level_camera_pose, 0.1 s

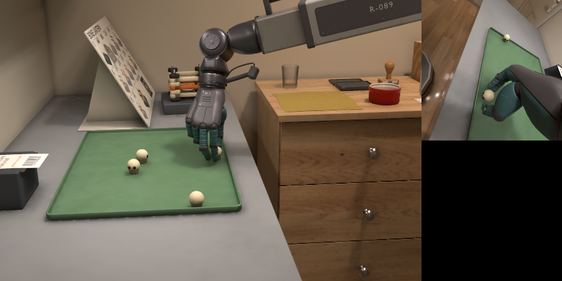R 2 403 1152, 6 98 21, -32 22 -92, 37, tips 15 22 122, 23 74 123, 6 74 123, -9 31 78, -18 32 70. Base. Camera 431, -1 31 95, 100 2 0
R500601538506598521468522408037t500500500i500500500m500500500r500500500l500500500 B500500500

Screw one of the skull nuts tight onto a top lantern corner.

R500601538506598521468522408034t500502500i500495500m500499500r500500499l501500500
